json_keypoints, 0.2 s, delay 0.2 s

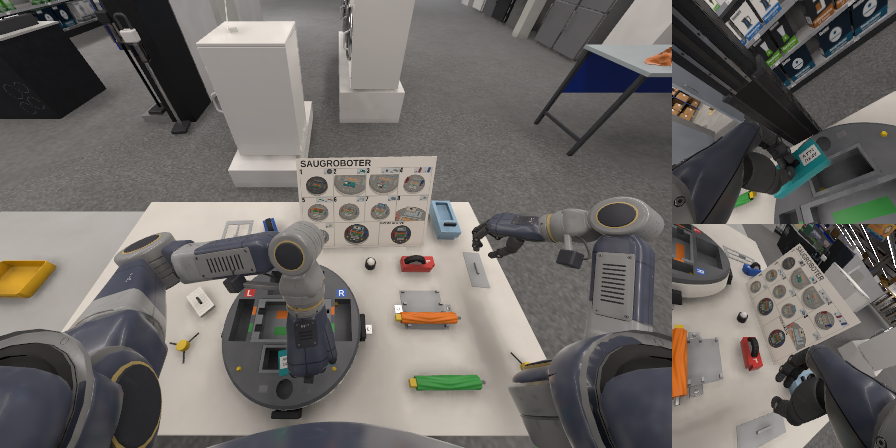R 411 -386 172, 0 0 -100, 71 70 0, 20, tips 15 29 124, 24 64 125, 6 64 125, -10 40 66, -22 39 59. L 171 55 178, 0 -1 -100, 99 12 0, 1, tips 16 -38 124, 24 -55 125, 8 -53 125, -10 -43 55, -22 -42 51. Base. Head 0 52. Camera 108 -2 667, 61 0 -79, 0 -100 0
{"right": {"points": [410.7, -386.5, 291.6, 396.5, -399.9, 171.5, 424.7, -372.0, 171.7], "thumb": [15.0, 29.4, 124.2], "index": [24.0, 64.3, 125.1], "middle": [6.0, 63.7, 124.9], "ring": [-9.8, 40.1, 66.1], "little": [-21.6, 39.5, 59.3]}, "left": {"points": [170.8, 55.8, 297.8, 181.1, 55.8, 177.8, 160.5, 53.4, 177.8], "thumb": [15.6, -38.3, 124.2], "index": [23.9, -54.7, 125.2], "middle": [7.7, -53.2, 124.9], "ring": [-10.0, -43.1, 55.5], "little": [-21.8, -41.8, 51.0]}, "base": [0.0, 0.0, 0.000], "head": [0.002, 0.907]}

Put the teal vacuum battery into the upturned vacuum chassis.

{"right": {"points": [410.6, -385.5, 291.6, 396.3, -399.1, 171.6, 424.6, -371.1, 171.7], "thumb": [14.9, 29.5, 124.4], "middle": [5.9, 63.9, 125.0], "ring": [-9.9, 40.0, 66.0], "little": [-21.4, 39.5, 59.3]}, "left": {"points": [175.9, 106.4, 263.7, 185.7, 106.4, 143.7, 165.7, 106.4, 143.7], "thumb": [15.7, -56.7, 117.1], "index": [21.5, -46.2, 121.9], "middle": [5.4, -41.4, 118.1], "ring": [-10.4, -42.6, 55.6], "little": [-21.4, -41.8, 50.9]}, "base": [-0.1, 0.0, 0.000]}
